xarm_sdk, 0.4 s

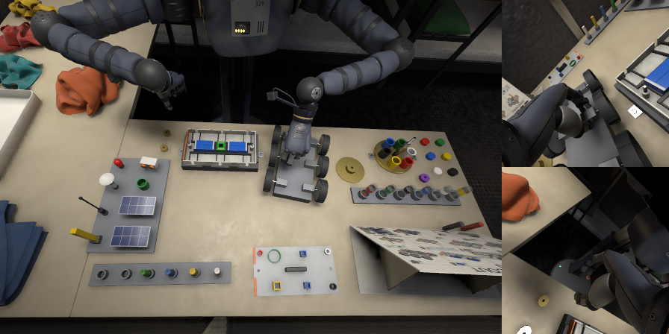R 271 -291 133, 0 0 -100, -98 19 0, 43, tips 15 18 124, 24 76 125, 7 76 125, -10 40 66, -21 39 59. L 508 57 68, 0 0 -100, -92 38 0, 18, tips 15 -31 124, 24 -64 125, 7 -63 125, -10 -41 57, -21 -41 52. Base. Camera 864 -182 744, -44 15 -89, 20 98 6
right.set_servo_cartesian([270.8, -290.5, 133.3, 179.9, 0.1, -101.0])
right.set_gripper_position(381)
right.move_thumb(14.8, 17.9, 124.0)
right.move_index(23.9, 75.7, 125.0)
right.move_middle(6.8, 76.2, 125.4)
right.move_ring(-9.8, 40.4, 66.0)
right.move_little(-21.5, 39.0, 59.4)
left.set_servo_cartesian([508.4, 57.3, 67.8, 179.9, 0.1, -112.5])
left.set_gripper_position(157)
left.move_thumb(15.4, -30.8, 124.2)
left.move_index(23.8, -63.7, 125.2)
left.move_middle(6.8, -63.4, 124.9)
left.move_ring(-9.5, -41.1, 57.0)
left.move_little(-21.4, -40.5, 52.2)
base.move(0.0, 0.0, 0.0)

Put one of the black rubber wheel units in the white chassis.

right.set_servo_cartesian([270.8, -290.7, 133.6, 180.0, 0.1, -101.0])
right.set_gripper_position(382)
right.move_thumb(15.0, 18.2, 124.0)
right.move_middle(6.8, 75.7, 125.5)
right.move_little(-21.3, 38.9, 59.5)
left.set_servo_cartesian([504.3, 53.6, 96.0, 179.9, 0.1, -115.5])
left.set_gripper_position(27)
left.move_thumb(16.2, -41.5, 121.2)
left.move_index(23.2, -58.6, 123.3)
left.move_middle(6.5, -57.7, 123.0)
left.move_ring(-10.2, -43.7, 55.6)
left.move_little(-21.7, -42.3, 50.7)
